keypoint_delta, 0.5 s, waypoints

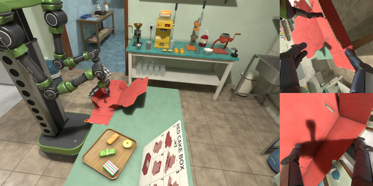R -279 712 875, -35 94 -6, -81 -33 -48, 126, tips 0 -76 145, 12 74 147, -12 74 147. L -246 675 1077, 64 51 -57, -23 84 48, 100, tips 0 59 146, 12 -58 146, -12 -59 147. Base. Camera 1534, 2 61 79, 100 -4 0

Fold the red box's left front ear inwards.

R504515501486502492491485497t500497499i500498500m500500500 L505484450495504513549513569t500499500i500501501m500500500 B501500501
